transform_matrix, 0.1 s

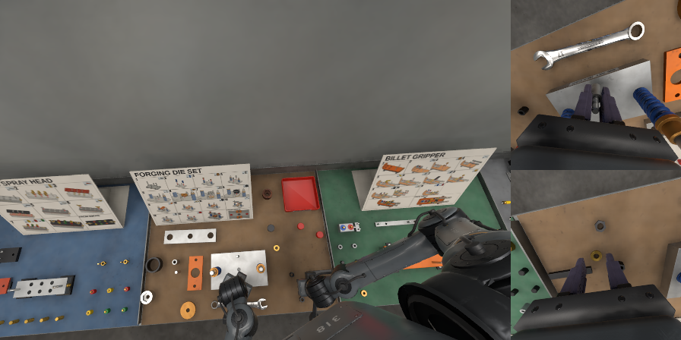R 35 -153 42, 0 0 -100, 42 91 0, 38. L 159 71 62, 0 0 -100, 81 58 0, 19. Base. Head -29 69. Camera 209 -27 996, 32 -17 -93, -48 -88 0
right matrix: -0.908 0.419 0.001 0.035 0.419 0.908 -0.002 -0.153 -0.002 -0.002 -1.000 0.042; gripper: 0.038
left matrix: -0.580 0.815 -0.004 0.159 0.815 0.580 0.000 0.071 0.003 -0.003 -1.000 0.062; gripper: 0.019
base: 0.000 0.000 0.000
head: -0.500 1.198

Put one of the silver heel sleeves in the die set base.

right matrix: -0.908 0.419 0.002 0.036 0.419 0.908 -0.001 -0.153 -0.002 -0.001 -1.000 0.042
left matrix: -0.580 0.815 -0.001 0.159 0.815 0.580 0.001 0.072 0.002 -0.001 -1.000 0.055; gripper: 0.000
